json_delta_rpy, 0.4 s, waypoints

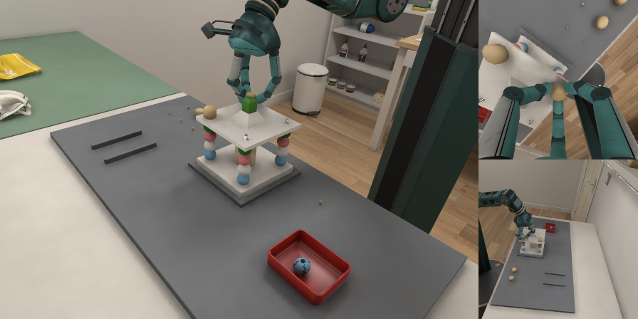R 399 183 155, 0 0 -100, -67 -74 0, 22, tips 0 -19 152, 16 9 152, -17 10 152. Base. Camera 425 835 429, -1 -83 -56, -100 -2 5

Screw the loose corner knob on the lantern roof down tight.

{"arm": {"position": {"x": 0.2, "y": 0.2, "z": 0.2}, "rotation": {"roll": 0.0, "pitch": 0.4, "yaw": 13.3}, "grip": 0.19, "thumb": {"thumb_x": 0.0, "thumb_y": -4.2, "thumb_z": 0.1}, "index": {"index_x": 2.5, "index_y": 1.9, "index_z": 0.4}, "middle": {"middle_x": -3.5, "middle_y": 1.9, "middle_z": 0.3}}, "base": {"forward": 0.1, "left": 0.0, "turn_left": 0.0}}
